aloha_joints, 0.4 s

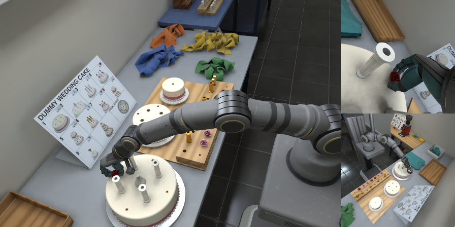R joints -24 65 -11 58 22 20 -17, 663 215 111, 3 -2 -100, 94 35 2, 29, tips 13 15 104, 20 57 105, 5 57 106. Torso joints 589. Base. Camera 183 552 902, 37 -60 -71, -90 -42 -11
[-0.425, 1.126, -0.197, 1.016, 0.392, 0.357, -0.291, 0.36, 0.013, 0.015, 0.104, 0.020, 0.057, 0.105, 0.005, 0.057, 0.106, 0.589, 0.000, 0.000, 0.000]

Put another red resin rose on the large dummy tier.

[-0.446, 0.945, -0.235, 1.126, 0.370, 0.432, -0.265, 0.51, 0.013, 0.012, 0.104, 0.020, 0.065, 0.105, 0.005, 0.066, 0.106, 0.589, 0.000, 0.000, 0.000]
